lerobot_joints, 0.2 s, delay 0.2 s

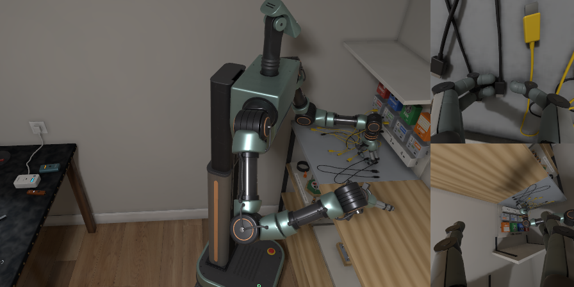R joints 11 41 122 86 -80 -127, 476 -177 286, 30 76 -58, -93 36 0, 126, tips 0 -75 146, 12 74 147, -12 74 147. L joints 12 25 85 20 -93 -45, 498 414 1, 8 8 -99, -73 68 0, 22, tips 0 20 130, 12 -19 130, -12 -19 131. Torso joints 799. Base. Camera 324 -1097 1096, -32 73 -60, 91 40 0
{"right_j1.pos": 10.7, "right_j2.pos": 40.5, "right_j3.pos": 121.6, "right_j4.pos": 85.6, "right_j5.pos": -80.2, "right_j6.pos": -126.9, "right_grip.pos": 100, "right_thumb_x.pos": 0.0, "right_thumb_y.pos": -74.9, "right_thumb_z.pos": 145.6, "right_index_x.pos": 11.5, "right_index_y.pos": 73.7, "right_index_z.pos": 146.7, "right_middle_x.pos": -11.5, "right_middle_y.pos": 73.7, "right_middle_z.pos": 146.7, "left_j1.pos": 12.3, "left_j2.pos": 24.6, "left_j3.pos": 84.8, "left_j4.pos": 19.9, "left_j5.pos": -92.8, "left_j6.pos": -45.5, "left_grip.pos": 17, "left_thumb_x.pos": 0.0, "left_thumb_y.pos": 20.1, "left_thumb_z.pos": 129.5, "left_index_x.pos": 11.5, "left_index_y.pos": -18.7, "left_index_z.pos": 130.3, "left_middle_x.pos": -11.5, "left_middle_y.pos": -19.0, "left_middle_z.pos": 130.5, "t1.pos": 799.0, "forward.pos": 0.0, "left.pos": 0.0, "turn_left.pos": 0.0}

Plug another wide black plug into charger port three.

{"right_j1.pos": 10.9, "right_j2.pos": 40.2, "right_j3.pos": 121.5, "right_j4.pos": 85.3, "right_j5.pos": -80.5, "right_j6.pos": -126.9, "right_grip.pos": 100, "right_thumb_x.pos": 0.0, "right_thumb_y.pos": -74.9, "right_thumb_z.pos": 145.6, "right_index_x.pos": 11.5, "right_index_y.pos": 73.6, "right_index_z.pos": 146.8, "right_middle_x.pos": -11.5, "right_middle_y.pos": 73.6, "right_middle_z.pos": 146.8, "left_j1.pos": 12.1, "left_j2.pos": 24.6, "left_j3.pos": 84.1, "left_j4.pos": 20.0, "left_j5.pos": -91.9, "left_j6.pos": -45.7, "left_grip.pos": 17, "left_thumb_x.pos": 0.0, "left_thumb_y.pos": 19.7, "left_thumb_z.pos": 129.3, "left_index_x.pos": 11.5, "left_index_y.pos": -19.4, "left_index_z.pos": 131.4, "left_middle_x.pos": -11.5, "left_middle_y.pos": -19.1, "left_middle_z.pos": 130.4, "t1.pos": 798.8, "forward.pos": 0.0, "left.pos": 0.2, "turn_left.pos": 0.0}
